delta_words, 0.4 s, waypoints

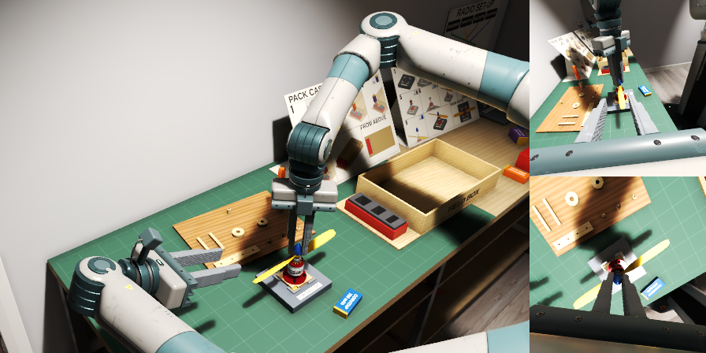R 105 720 806, 0 100 0, 100 0 -3, 18. L -46 651 679, 70 37 61, 66 0 -75, 45. Base. Camera 835, 3 56 83, 100 -5 0

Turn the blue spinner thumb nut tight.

R right 0 ccw 1 open 14 L away 1 tipaway 0 B500500501
